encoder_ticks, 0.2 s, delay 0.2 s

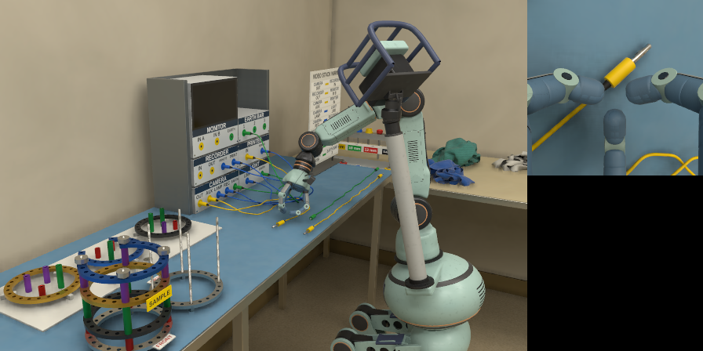R joints -29 -13 122 33 42 -16, 323 289 36, 8 58 -81, 91 28 29, 20, tips 0 -18 133, 16 9 133, -16 9 133. Torso joints 34. Base. Camera -363 1648 606, 47 -84 -28, -87 -49 0
1713,1903,3432,2427,2528,1862,20,0,-18,133,16,9,133,-16,9,133,34,0,0,2048

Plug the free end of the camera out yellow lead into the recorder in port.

1706,1915,3431,2430,2517,1856,20,0,-18,133,15,8,133,-16,9,133,34,0,0,2048
